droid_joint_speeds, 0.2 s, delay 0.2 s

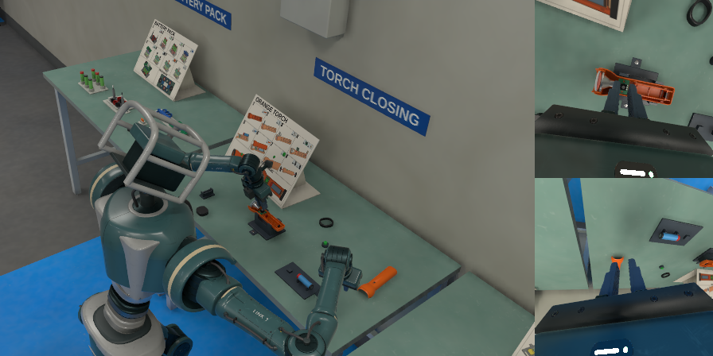R joints 75 82 -71 119 -95 67 12, 451 -332 159, 42 20 -88, -42 91 0, 18. L joints 69 35 -68 95 -122 89 54, 552 163 90, 33 1 -95, 1 -100 -1, 15. Torso joints 354. Base. Camera -487 -1066 1339, 53 62 -58, 78 -62 5

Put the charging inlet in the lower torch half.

[0.00, 0.00, 0.00, 0.00, 0.00, 0.00, 0.00, 0.84, 0.00, 0.08, 0.02, 0.06, 0.03, 0.00, -0.04, 0.62, 0.000, 0.000, 0.000, 0.00]
